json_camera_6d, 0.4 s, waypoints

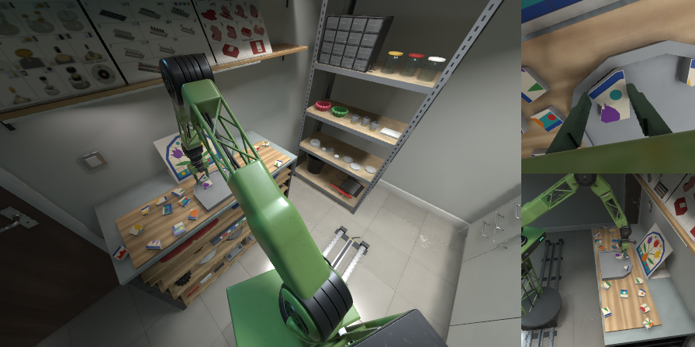R -364 35 1095, 0 71 70, 73 -48 48, 60. Base. Camera 1740, 0 -71 -70
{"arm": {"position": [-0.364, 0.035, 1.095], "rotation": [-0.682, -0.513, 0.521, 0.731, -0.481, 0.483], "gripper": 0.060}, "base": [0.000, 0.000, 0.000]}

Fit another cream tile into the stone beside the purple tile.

{"arm": {"position": [-0.364, 0.043, 1.102], "rotation": [-0.682, -0.513, 0.521, 0.731, -0.481, 0.483], "gripper": 0.049}, "base": [0.000, 0.000, 0.000]}
